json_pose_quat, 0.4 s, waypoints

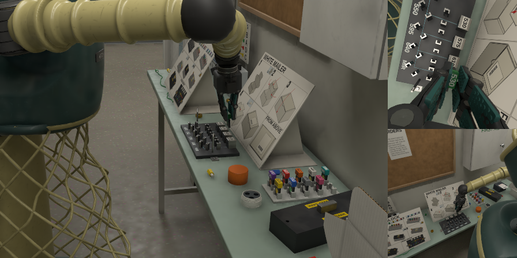R 570 159 976, 4 17 -99, 91 40 10, 12. Camera 741 -1325 1532, -17 91 -38, 98 20 2
{"arm": {"position": [0.570, 0.159, 0.976], "rotation": [0.029, -0.543, -0.835, -0.081], "gripper": 0.012}}

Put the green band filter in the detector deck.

{"arm": {"position": [0.509, 0.228, 0.962], "rotation": [0.059, -0.550, -0.832, -0.048], "gripper": 0.000}}
